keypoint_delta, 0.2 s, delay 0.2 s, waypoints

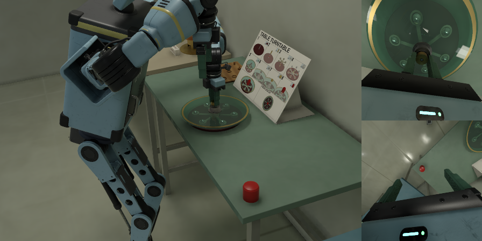R 37 512 1191, 0 100 0, 18 0 98, 110. L 84 892 1682, 0 100 0, 46 0 -89, 29. Base. Camera 976, -4 50 86, 100 7 0

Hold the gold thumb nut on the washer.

R501501500499500500499499500 L501500501470500523530500472 B500500500
